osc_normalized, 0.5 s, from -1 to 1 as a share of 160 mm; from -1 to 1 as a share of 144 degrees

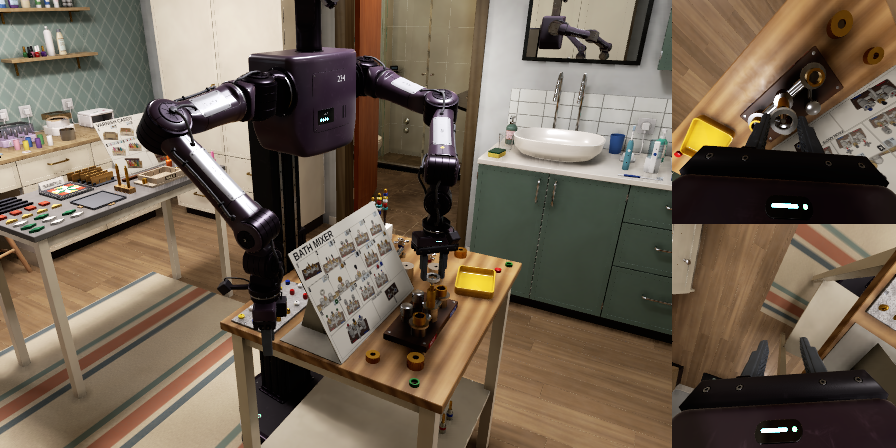R 324 -472 110, 0 0 -100, -66 75 0, 45. L 499 -42 158, 0 0 -100, -63 -78 0, 39. Base. Camera 1047 -1119 814, -58 71 -40, 78 63 -1

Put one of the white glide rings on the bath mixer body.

[0.001, -0.003, 0.004, 0.000, 0.000, 0.000, 0.19, 0.003, -0.002, -0.152, 0.001, 0.002, 0.000, 0.37, 0.000, 0.000, 0.000]
